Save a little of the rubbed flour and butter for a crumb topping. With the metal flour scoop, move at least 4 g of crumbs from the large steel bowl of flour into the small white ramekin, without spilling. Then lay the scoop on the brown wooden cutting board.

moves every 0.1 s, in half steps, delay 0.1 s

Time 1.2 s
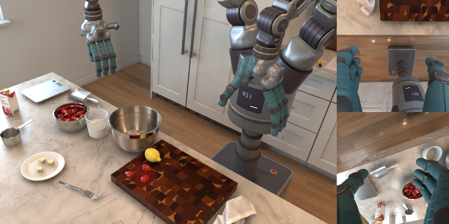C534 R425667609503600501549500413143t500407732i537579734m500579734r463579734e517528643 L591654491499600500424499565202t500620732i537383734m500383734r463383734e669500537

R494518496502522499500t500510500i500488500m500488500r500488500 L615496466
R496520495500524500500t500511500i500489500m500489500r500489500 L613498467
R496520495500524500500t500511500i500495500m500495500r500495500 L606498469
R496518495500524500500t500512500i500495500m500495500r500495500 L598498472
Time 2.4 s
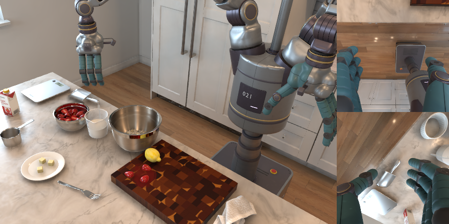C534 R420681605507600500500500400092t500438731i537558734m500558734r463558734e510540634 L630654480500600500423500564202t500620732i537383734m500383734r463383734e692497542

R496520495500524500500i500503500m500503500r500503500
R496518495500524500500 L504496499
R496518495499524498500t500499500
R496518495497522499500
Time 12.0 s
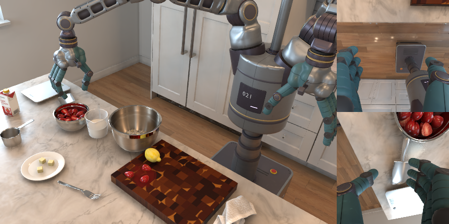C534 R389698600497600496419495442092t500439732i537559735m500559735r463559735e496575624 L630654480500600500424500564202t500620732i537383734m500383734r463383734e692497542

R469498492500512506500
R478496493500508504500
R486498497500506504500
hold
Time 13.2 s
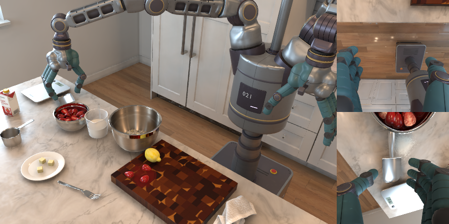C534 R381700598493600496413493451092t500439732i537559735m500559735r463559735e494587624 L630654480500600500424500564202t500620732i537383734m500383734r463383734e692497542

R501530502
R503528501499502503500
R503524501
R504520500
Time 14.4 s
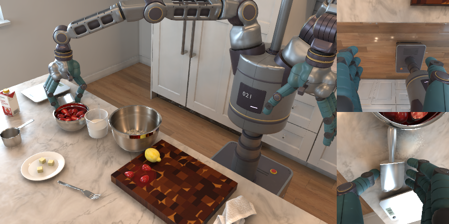C534 R380714599493600496413492451084t500443732i537555735m500554735r463555735e493596624 L630654480500600500424500564202t500620732i537383734m500383734r463383734e692497542

Rt500507499i500496500m500496500r500496500
Rt500507499i500495500m500495500r500495500
Rt500506499i500495500m500495500r500495500
Rt500506500i500495500m500495500r500495500
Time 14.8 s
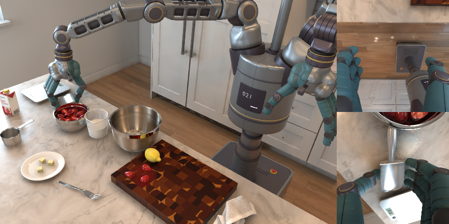C534 R380714598493600496413492451071t500450731i537549734m500550734r463549734e493596624 L630654480500600500424500564202t500620732i537383734m500383734r463383734e692497542

Rt500498501r500501500
Ri500496500m500501500
Rt500501500i500501500m500500501r500499500
Rt500506499i500501500m500499500r500497500
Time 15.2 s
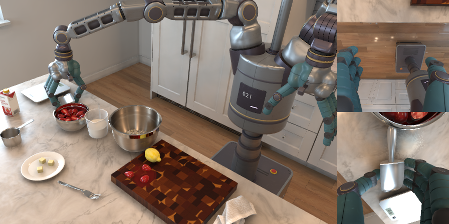C534 R380714598493600496413491451067t500451731i537545734m500547734r463548734e493596624 L630654480500600500424500564202t500620732i537383734m500383734r463383734e692497542

Rt500509499i500499500m500496500r500495500
Rt500507499i500497500m500496499
Rt500506499i500495499m500495499r500495499
Rt500506499m500494499r500494499
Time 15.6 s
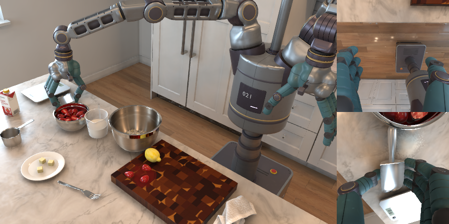C534 R380714598493600496413492451065t500454731i537546734m500547735r463547735e493596624 L630654480500600500424500564202t500620732i537383734m500383734r463383734e692497542

hold
Ri500496500m500495499
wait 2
R507494502
hold
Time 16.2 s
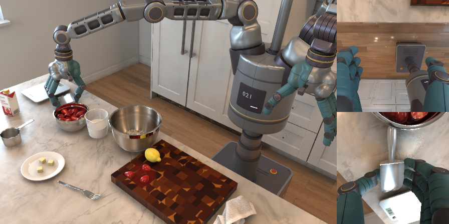C534 R380714598493600496413492451064t500454731i537545734m500546735r463546734e493596624 L630654480500600500424500564202t500620732i537383734m500383734r463383734e692497542

hold
hold
R506494504500494500500
R509492507500486500500
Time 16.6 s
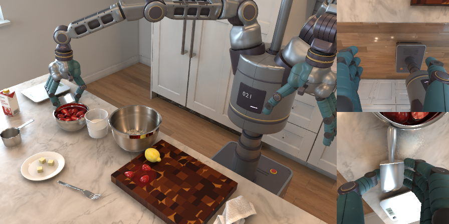C534 R381714599493600496413492451064t500454731i537544735m500546735r463546734e493595624 L630654480500600500424500564202t500620732i537383734m500383734r463383734e692497542

R513492512500478500500
R516490515500472500500
R520490518500466500500
R520490518500464500500
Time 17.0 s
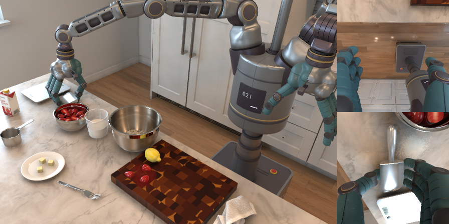C534 R383714601494600495423492437064t500454731i537544735m500546735r463546734e493591626 L630654480500600500424500564202t500620732i537383734m500383734r463383734e692497542

R520492518500464500500
R520492518500464500500
R518494521500464500500
R518496519500464500500
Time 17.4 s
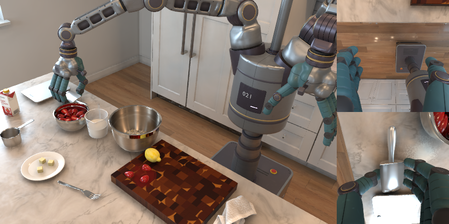C534 R386713604495600493443491419064t500454731i537544735m500546735r463546734e493584629 L630654480500600500424500564202t500620732i537383734m500383734r463383734e692497542

R518498519501466497500
R516496515501470497500e500508504
R515496512500476500500e497504499
R512496508500482500500t500505499i500498499m500497499r500497499e500504504
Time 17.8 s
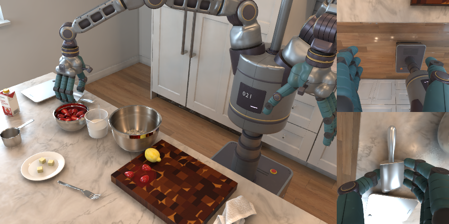C534 R389714608497600492463492407064t500454731i537544735m500546735r463546734e493582632 L630654480500600500424500564202t500620732i537383734m500383734r463383734e692497542

Rt500502500i500499500m500499500r500499500e499510503
R503494503500498500500t500499500i500501500m500501500r500501500
Rt500499500i500501500m500501500r500501500
Rt500498500i500502500m500502500r500502500
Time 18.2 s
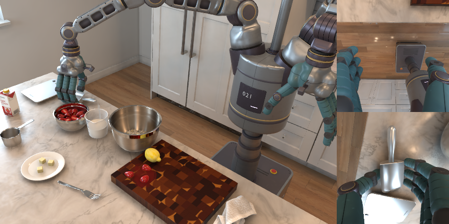C534 R390714609498600492469492405066t500452732i537545735m500547735r463547734e493581633 L630654480500600500424500564202t500620732i537383734m500383734r463383734e692497542

Rt500498500i500503500m500503500r500503500
Rt500493500i500507500m500506500r500506500
Rt500491500i500509500m500508500r500507500
Rm500506500
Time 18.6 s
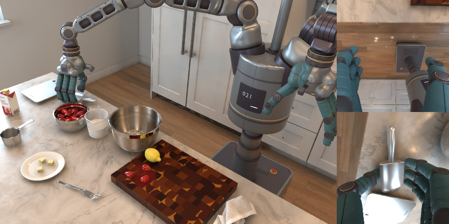C534 R390714609498600492469492405074t500449732i537550735m500551735r463551734e493581633 L630654480500600500424500564202t500620732i537383734m500383734r463383734e692497542

Rm500503500
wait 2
R504494500t500499500
R508488499
R512478498502500499500
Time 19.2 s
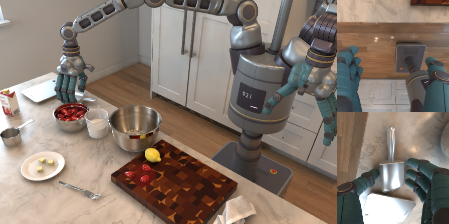C534 R390714609498600492469492405084t500443732i537555735m500555735r463555734e493581633 L630654480500600500424500564202t500620732i537383734m500383734r463383734e692497542

R518464496501500497500
R524456491502500495500t500503500i500497500m500497500r500497500
R533456490502500493500t500508500i500492500m500492500r500492500
R540458487504500492500t500501500i500499500m500499500r500499500
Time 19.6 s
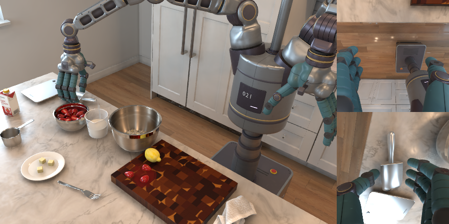C534 R392709608499600493469493405084t500443732i537555735m500555735r463555734e494575632 L630654480500600500424500564202t500620732i537383734m500383734r463383734e692497542

R548466486504500492500t500504500i500498500m500498500r500498500
R553470482503498490500t500503500i500496500m500496500r500497500
R556476484504498488500t500505500r500495500
R553480482505500490500t500505500i500495500m500495500r500495500
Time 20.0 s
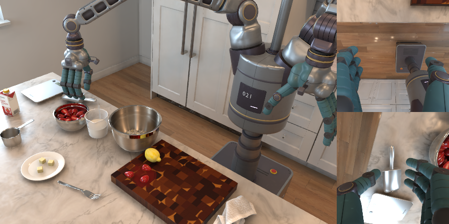C534 R401702605504600495469496405075t500447732i537551735m500551735r463551734e497566630 L630654480500600500424500564202t500620732i537383734m500383734r463383734e692497542

R544486486503500490500t500501500i500499500m500499500r500500501
R533488490502500493500t500503500i500498500m500498500r500498500
R518490498i500497500m500497500r500498500
Ri500498500m500498500
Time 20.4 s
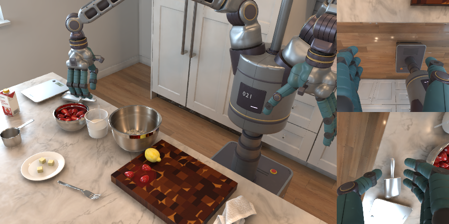C534 R410700602509600497469499405067t500451732i537547735m500546735r463547735e500562628 L630654480500600500424500564202t500620732i537383734m500383734r463383734e692497542

Rt500506499i500497499m500497499r500497499
Rt500501500i500499500m500499500r500498500
Rr500499500
hold
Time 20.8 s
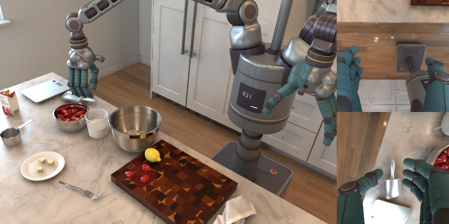C534 R410699602510599497469500405060t500455731i537544734m500544734r463544734e500562628 L630654480500600500423500564202t500620732i537383734m500383734r463383734e692497542

R503496501
hold
R502496499
R502496499
hold
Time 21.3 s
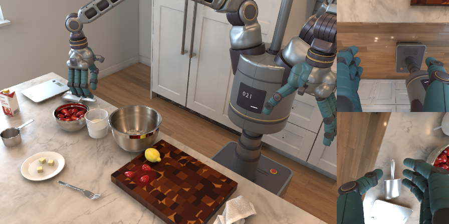C534 R410699602510599497469500405061t500454732i537544735m500544735r463544734e500562628 L630654480500600500424500564202t500620732i537383734m500383734r463383734e692497542

hold
R504502500t500505500i500494500m500494500r500495500
R505508502t500511500i500489500m500489500r500489500
R505518502t500512500i500488500m500488500r500488500
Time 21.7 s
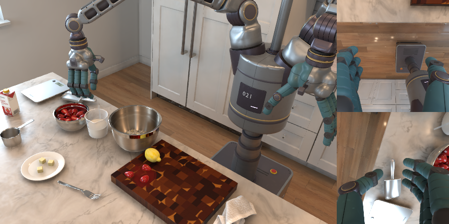C534 R410700602510599497469500405057t500456732i537541735m500541735r463542734e499562628 L630654480500600500424500564202t500620732i537383734m500383734r463383734e692497542

R503522503t500503500i500498500m500499500r500499500
R503524503t500512497i500494499m500494499r500494499
R503522503t500503500i500497500m500497500r500497500
R504520500t500509498i500494499m500494499r500494499
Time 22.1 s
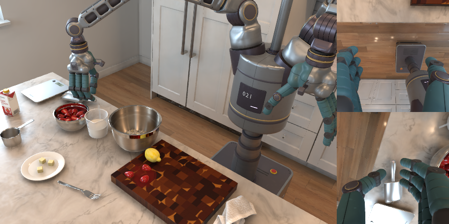C534 R410706603510599497469500405038t500467731i537533734m500533734r463534734e498565628 L630654480500600500424500564202t500620732i537383734m500383734r463383734e692497542

R504516499t500499501i500499500m500499500r500500501
R504514499t500504499i500498499m500498499r500498499
R503512501t500497502i500501501m500501501r500500501
R503514501t500497501
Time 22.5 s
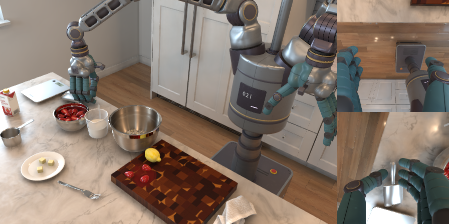C534 R411710602510599497469500405031t500470731i537529734m500529734r463530734e497568628 L630654480500600500424500564202t500620732i537383734m500383734r463383734e692497542

R503512501i500501501e497520486
R504510500e498516488
R504504499
hold
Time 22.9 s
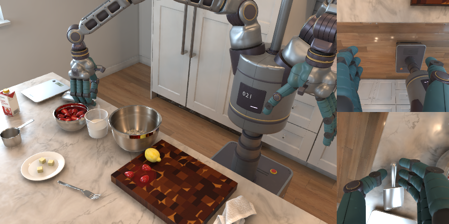C534 R411713603510599497469500405035t500467732i537531735m500531735r463531735e497570627 L630654480500600500424500564202t500620732i537383734m500383734r463383734e692497542

hold
R503494501t500502500i500497500m500496500r500496500
Rt500505500i500494500m500494500r500494500
Rr500494500
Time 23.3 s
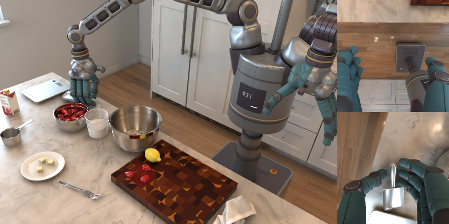C534 R411714602510599497469500405033t500467732i537529735m500529735r463529735e497570627 L630654480500600500424500564202t500620732i537383734m500383734r463383734e692497542

Rt500505501i500494500m500494500r500494500
Rt500504501i500494500m500494500r500494500
Rt500505500i500494500m500494500r500494500
Rt500506500i500494500m500494500r500494500
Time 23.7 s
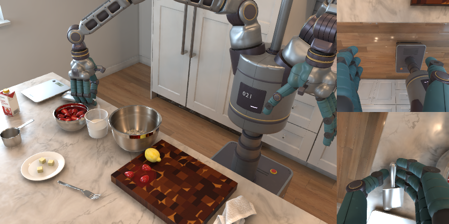C534 R411713602510599497469500405021t500473732i537522735m500522735r463521735e497570627 L630654480500600500423500564202t500620732i537383734m500383734r463383734e692497542

Rt500502500i500494500m500499500r500494500
Ri500499499m500499499r500494499
Rt500507497i500497498m500495498r500497498
Rt500518492i500492496m500489496r500493496
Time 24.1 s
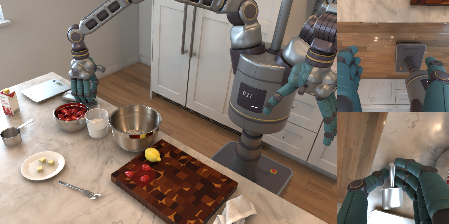C534 R411713602510599497469500405018t500474733i537518735m500520735r463517735e497570627 L630654480500600500424500564202t500620732i537383734m500383734r463383734e692497542

Rt500528488i500486495m500485495r500488495
Rt500530486i500485494m500484493r500486494
Rt500529487m500483494
Ri500485494
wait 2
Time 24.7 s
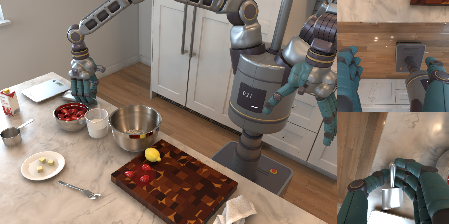C534 R411714603510599497469500405014t500477732i537518734m500519735r463516734e497570627 L630654480500600500424500564202t500620732i537383734m500383734r463383734e692497542

R503486501
R504478499
R509462495498500501500
R515450488497500497500
R526432478493500494500
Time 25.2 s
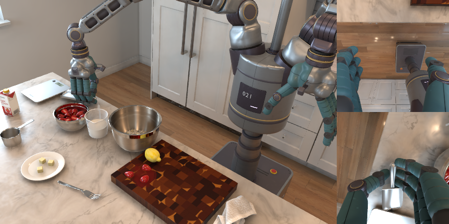C534 R411710602510599496469499405014t500477732i537518734m500519735r463516734e498568627 L630654480500600500424500564202t500620732i537383734m500383734r463383734e692497542

R535422468489500493500
R545416460486500490500
R550412456485500488500
R552412451484500487500
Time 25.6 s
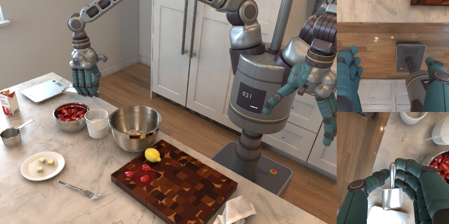C534 R417696596514598489469494405014t500477732i537518734m500519735r463516734e501557630 L630654480500600500424500564202t500620732i537383734m500383734r463383734e692497542

R553412446484502485500
R556418443483502483500
R557420441485500482500
R560426437488500479500
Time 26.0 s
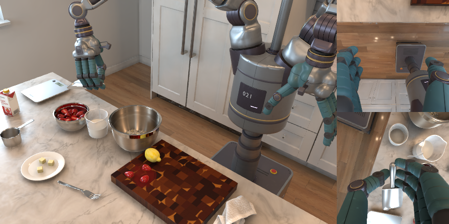C534 R427680585522595478467486407014t500477732i537518734m500519735r463516734e505548634 L630654480500600500424500564202t500620732i537383734m500383734r463383734e692497542

R560426433490500478500
R560428433492500477500
R559428434492498477500
R560432433494498477500
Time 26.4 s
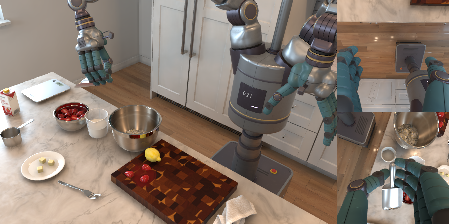C534 R439665571534590471464484408014t500477732i537518734m500519735r463516734e507544633 L630654480500600500424500564202t500620732i537383734m500383734r463383734e692497542

R562436430493498475500e497524469
R564442425491500476500e496524465
R564452425491500476500
R567460422491500476500
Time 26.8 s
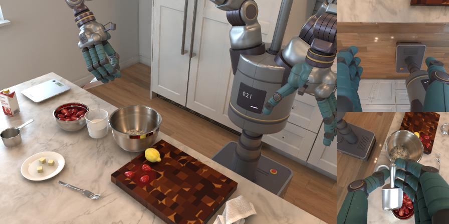C534 R451652557547582468462485409014t500477732i537518734m500519735r463516734e508545628 L630654480500600500423500564202t500620732i537383734m500383734r463383734e692497542

R568466419492498477500
R569472417492498477500
R569474417491500476500
R568480417491500476500
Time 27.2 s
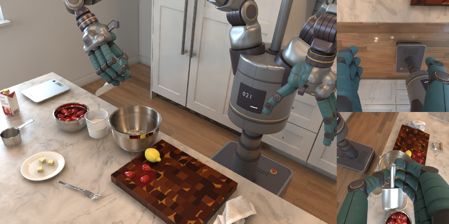C534 R464645540559572464461487409014t500477732i537518734m500519735r463516734e508548623 L630654480500600500423500564202t500620732i537383734m500383734r463383734e692497542

R565484421491500476500
R558500427492500477500
R548518440492500479500
R534544453492502479500
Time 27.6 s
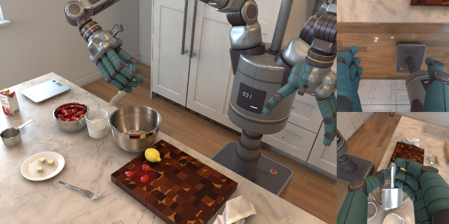C534 R477642523570560461459489409014t500477732i537518734m500519735r463516734e506556616 L630654479500600500424500564202t500620732i537383734m500383734r463383734e692497542

R521564465491502482500
R513574476493502486500
R510570481493502488500
R508556488497502491500 L503496503
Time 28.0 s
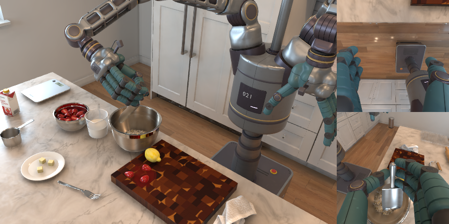C534 R483654515577549459458491410014t500477732i537518734m500519735r463516734e502571611 L630654479500600500423500564202t500620732i537383734m500383734r463383734e692497543

R508540493497502492500
R505516496
hold
hold
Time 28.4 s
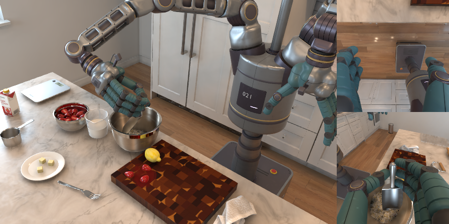C534 R484663512580543458457492410014t500477732i537518734m500519735r463516734e500582608 L630654480500600500424500564202t500620732i537383734m500383734r463383734e693497543

hold
hold
hold
R501498502
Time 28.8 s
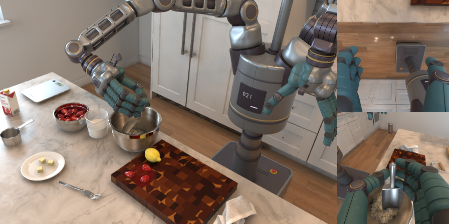C534 R484663512579544458457491410014t500477732i537518734m500519735r463516734e500581609 L630654480500600500424500564202t500620732i537383734m500383734r463383734e693497543

hold
hold
hold
R501508502
R500522500498498501500
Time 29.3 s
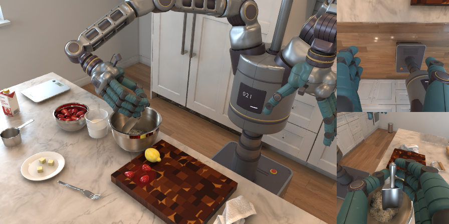C534 R484663512579544458457491410014t500477732i537518734m500519735r463516734e500582609 L630654480500600500424500564202t500620732i537383734m500383734r463383734e693497543

R497538499498494501500
R497546497500494500500
R497542497500496500500
R502534499
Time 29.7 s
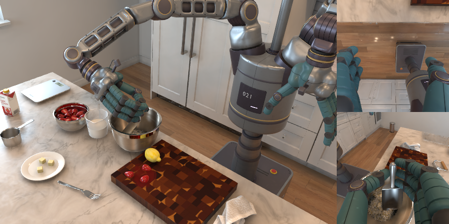C534 R482670512580544460460491409014t500477732i537518734m500519735r463516734e500592606 L630654480500600500423500564202t500620732i537383734m500383734r463383734e693497543

R503522501500504500500
R501514502500508500500
R497506499501520502500
R495504498501530502500e492420541
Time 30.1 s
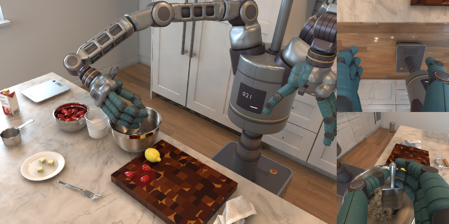C534 R482677512580543459458491410014t500477732i537518734m500519735r463516734e500597605 L630654480500600500424500564202t500620732i537383734m500383734r463383734e693497543

R492500501501538502500
R491502503501542504500
R491500503502542506500
R491498503504542505500
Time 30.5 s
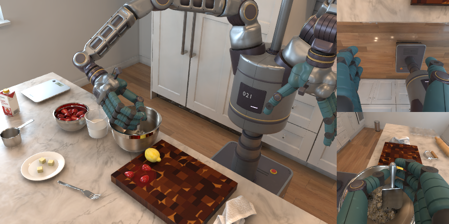C534 R480678510568543441438491422014t500477732i537518734m500519735r463516734e498579616 L630654480500600500423500564202t500620732i537383734m500383734r463383734e692497542

R491498503507540506500
R494500507507538508500
R498500507510532509500
R503502509514524510500
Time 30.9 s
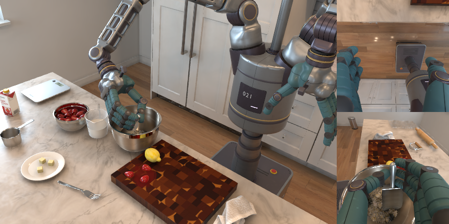C534 R478679510547547426419490442014t500477732i537518734m500519735r463516734e500561627 L630654480500600500424500564202t500620732i537383734m500383734r463383734e692497542

R510502503517514511500
R513504495517506513500
R515506488519502512500m500482493r500487495
R517508487519502512500
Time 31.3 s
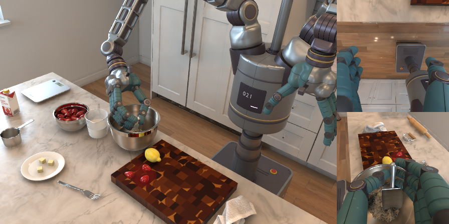C534 R478681510534557425413489452014t500477732i537518734m500519735r463516734e505550629 L630654480500600500423500564202t500620732i537383734m500383734r463383734e692497542

R518504491519502512500
R520500497519500512500
R522492501522500513500e547458453
R523486500522500513500e552454451
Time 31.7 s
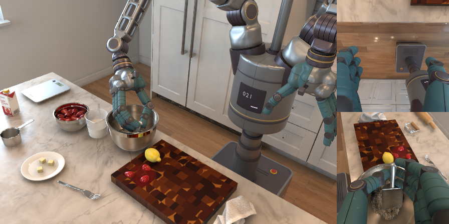C534 R481684508528569433413488451014t500477732i537518734m500519735r463516734e511543623 L630654480500600500424500564202t500620732i537383734m500383734r463383734e692497542

R528472494523500515500e563448445
R529462487525498516500e572444441
R534450477530498517500e580444439
R537444467530500519500e583450437
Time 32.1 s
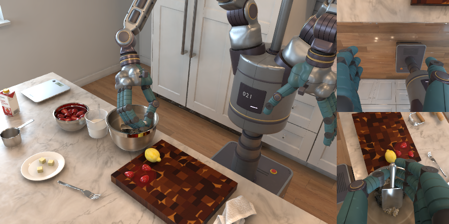C534 R485680508521580444415487450014t500477732i537518734m500519735r463516734e523531615 L630654480500600500423500564202t500620732i537383734m500383734r463383734e692497543

R536438459533500520500e585460435
R537440456532498518500e581474430
R528446460528498513500e570488429
R521458471521498509500
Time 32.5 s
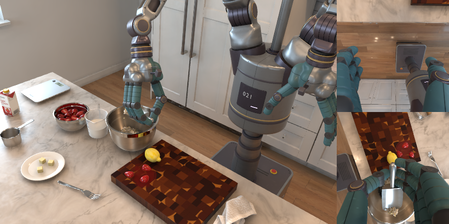C534 R492669501511592462416487447014t500477732i537518734m500519735r463516734e539522604 L630654480500600500424500564202t500620732i537383734m500383734r463383734e692497542

R510476486513498506500
hold
L500496504
hold
